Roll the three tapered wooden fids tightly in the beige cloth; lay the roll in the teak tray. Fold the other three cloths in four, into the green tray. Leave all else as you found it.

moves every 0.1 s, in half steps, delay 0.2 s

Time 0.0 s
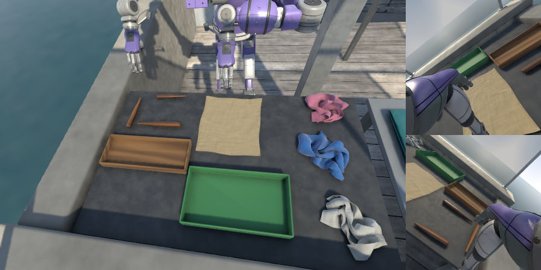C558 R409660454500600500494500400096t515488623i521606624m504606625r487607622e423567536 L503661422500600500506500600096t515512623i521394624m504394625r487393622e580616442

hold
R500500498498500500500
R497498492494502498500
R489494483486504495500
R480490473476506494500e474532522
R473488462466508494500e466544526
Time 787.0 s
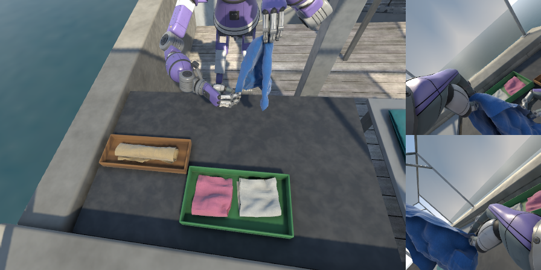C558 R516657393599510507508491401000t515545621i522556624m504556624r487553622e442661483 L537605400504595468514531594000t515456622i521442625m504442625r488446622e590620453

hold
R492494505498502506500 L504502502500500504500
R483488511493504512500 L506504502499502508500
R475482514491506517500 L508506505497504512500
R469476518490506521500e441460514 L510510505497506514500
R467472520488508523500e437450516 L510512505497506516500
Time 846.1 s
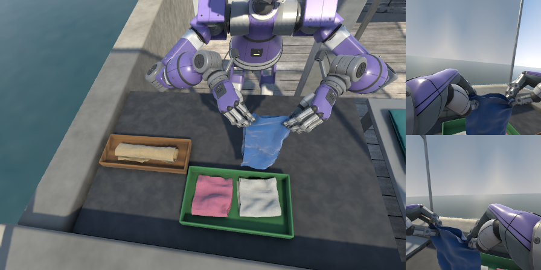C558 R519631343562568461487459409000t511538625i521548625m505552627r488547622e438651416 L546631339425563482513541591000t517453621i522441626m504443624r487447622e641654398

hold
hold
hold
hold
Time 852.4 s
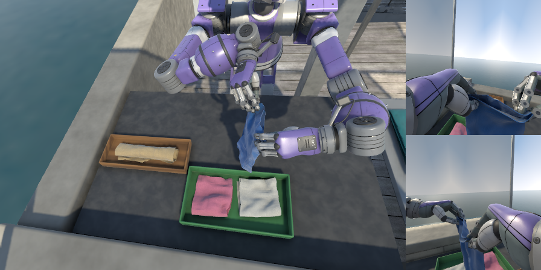C558 R524626350531569434438463431000t512538625i521549625m505552627r488547622e456632395 L525627324442567548581538545000t517453621i522441626m504443624r487447622e599636371

hold
hold
hold
hold
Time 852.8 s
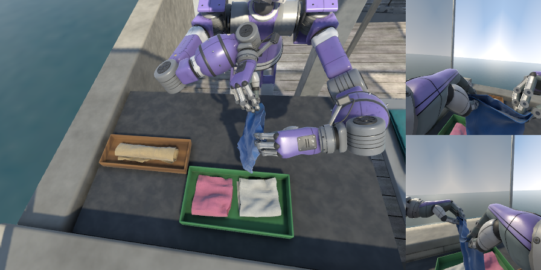C558 R524626350531569434438463431000t512538625i521549625m505552627r488547622e456632395 L525626324442567548581538545000t517453621i522441626m504443624r487447622e599636371

hold
hold
hold
hold
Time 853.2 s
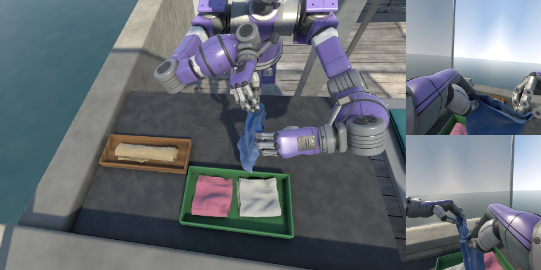C558 R524626350531569434438463431000t512538625i521549625m505552627r488547622e456632395 L525626324442567548581538545000t517453621i522441626m504443624r487447622e599636371

hold
hold
hold
hold
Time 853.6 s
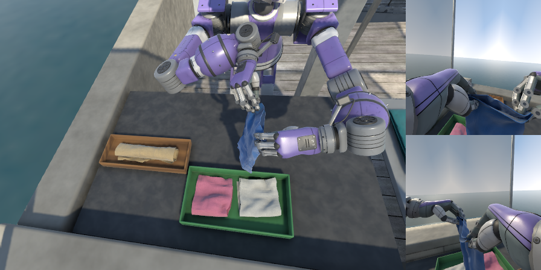C558 R524626350531569434438463431000t512538625i521549625m505552627r488547622e456632395 L525626324442567548581538545000t517453621i522441626m504443624r487447622e599636371

L502500498
L510500501500494500500
L520500503500490500500
R502500502 L530500508500484500500
L535500511500480500500
R502500500 L539500513500478500500e564524525
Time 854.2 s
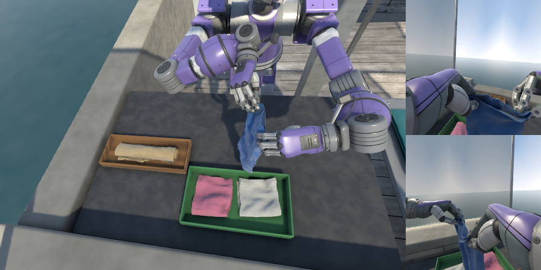C558 R524626350531569435438463431000t512538625i521549625m505552627r488547622e456632395 L527627325441567545579538548000t517453621i522441626m504443624r487447622e602638372

L539500515500478500500
L537500517500476500500
L533500516502476500500
L529498518502474500500
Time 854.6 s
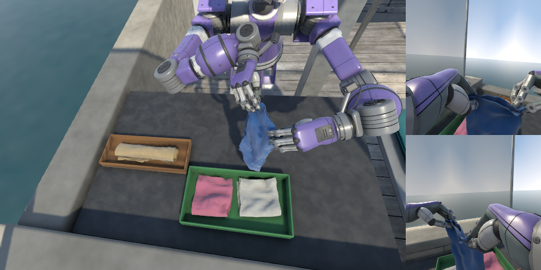C558 R524626350531569435438463431000t512538625i521549625m505552627r488547622e456632395 L535626327435567535571538560000t517453621i522441626m504443624r487447622e615644377

L525500520500474500500
R498500500500496500500 L519502521500474502500
R496502498500492500500 L517502521500474502500
R494504496500484500500 L515504521500474500500
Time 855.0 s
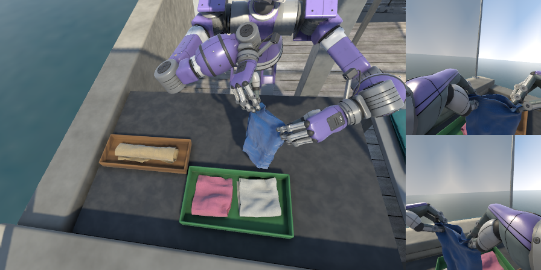C558 R524626350531569435438463431000t512538625i521549625m505552627r488547622e456632395 L541626329430567524559537572000t517453621i522441626m504443624r487447622e627647384

R492506493500478500500 L512504523500474500500
R491506491500474500500 L508506523502476500500
R491506489500472500500 L507506521502478502500
R491506489500472500500 L507506517500480502500
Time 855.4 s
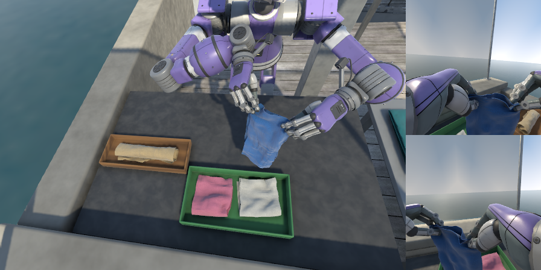C558 R524627350536569438444463426000t512538625i521549625m505552627r488547622e450634399 L544627333426567509544538582000t517453621i522441626m504443624r487447622e637648391

R491506489500472500500 L507506517500482500500
R491506491500472498500e457504543 L503506516500484500500e517496513
R491508489500472498500e459502543 L503506516500484500500
R491506489500472500500 L503506516500484500500
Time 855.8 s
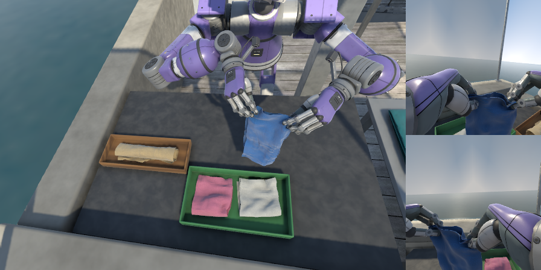C558 R522628348549569447462463415000t512538625i521549625m505552627r488547622e440637407 L546629338425566496528538588000t517453621i522441626m504443624r487447622e641649395

R491504491500474500500 L503506514502484500500
R493504491500480500500 L501506510502488502500
R494502494498486500500 L499502508500494502500
L500502504500498500500
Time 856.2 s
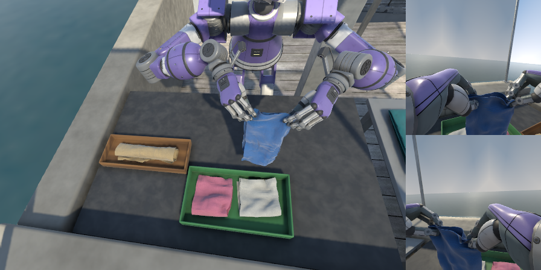C558 R521630346559569459480463409000t511538625i521548625m505552627r488547622e433637416 L546630341426566487517537591000t517453621i522441626m504443624r487447622e644648398

hold
hold
hold
hold
hold
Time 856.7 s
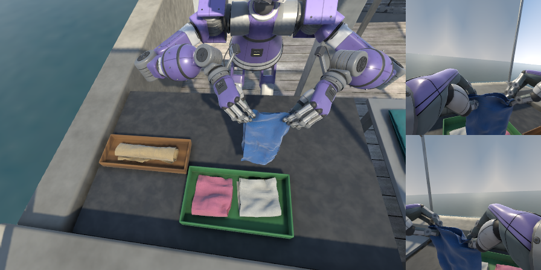C558 R520630346562569462486462409000t511538625i521548625m505552627r488547622e432637418 L546630342426565485514537592000t517453621i522441626m504443624r487447622e644649398

R500500502
hold
hold
hold
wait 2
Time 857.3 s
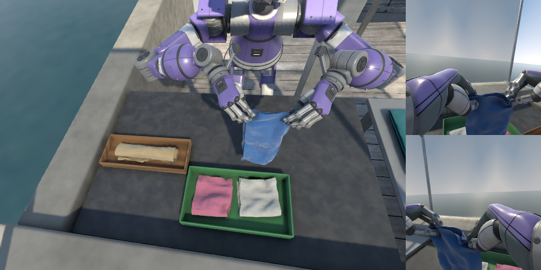C558 R520630346562569462486462409000t511538625i521548625m505552627r488547622e432637418 L546630342426565485514537592000t517453621i522441626m504443624r487447622e644649398

B498499500
B492496500
B484492500
B476487501
B468483501
B461480501
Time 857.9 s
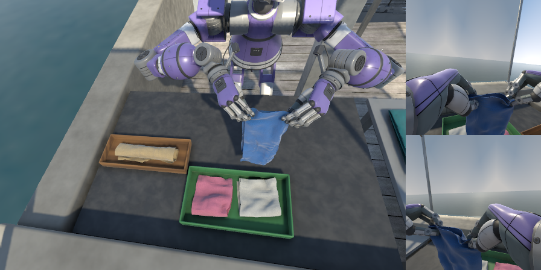C558 R519631347561569462486463408000t511538625i521548625m505552627r488547622e430637421 L546631343426565485514537592000t517453621i522441626m504443624r487447622e643649401

B455477501
B449473501
B445471502
B442469502
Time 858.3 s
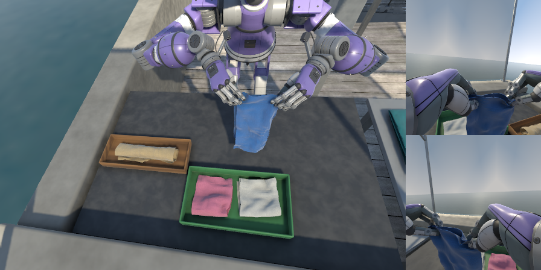C558 R513630366562569462486462408000t511538625i521548625m505552627r488547622e425637438 L540630362426565485514537592000t517453621i522441626m504443624r487447622e637649419

B439468502
B438468501
B438468501
B439468501
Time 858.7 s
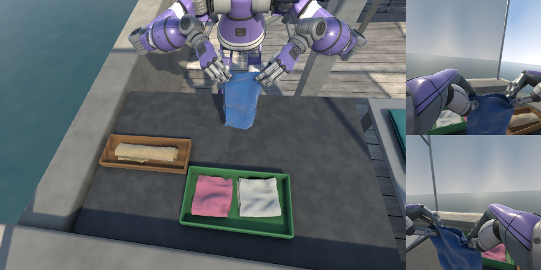C558 R505630392562569463487462408000t511538625i521548625m505552627r488547622e415637464 L531630388426565484514537592000t517453621i522441626m504443624r487447622e628649446

B441469502
B445471502
B448473502
B453476501
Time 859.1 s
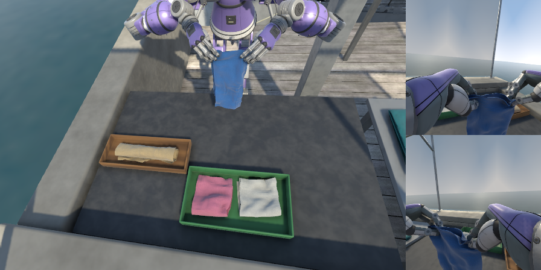C558 R495630420562569463487462408000t511538625i521548625m505552627r488547622e406637491 L521630417426565484513538592000t517453621i522441626m504443624r487447622e618649474

B460479501
B468483501
B475487501
B482491500
